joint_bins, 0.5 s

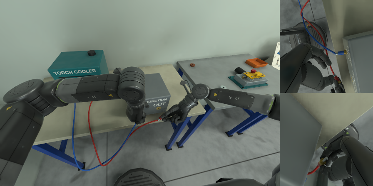R joints 74 68 -94 110 -69 58 -69, 355 -182 55, -16 94 -31, 1 -31 -95, 5, tips 15 36 124, 24 59 126, 6 53 123, -10 43 56, -22 42 51. L joints 83 11 -79 115 -102 97 37, 350 -75 159, 36 -63 -69, 26 -64 72, 23, tips 15 -28 125, 24 -66 125, 6 -66 125, -10 -40 66, -21 -39 59. Torso joints 329. Base. Head -9 46. Camera 80 -15 561, 68 -10 -73, -15 -99 0

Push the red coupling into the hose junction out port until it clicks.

127 128 128 128 128 128 128 0 128 128 128 128 128 128 128 128 128 128 128 128 128 128 128 157 107 93 126 113 122 66 59 128 128 128 128 128 128 128 128 128 128 128 128 128 128 128 129 128 128 128 128 128
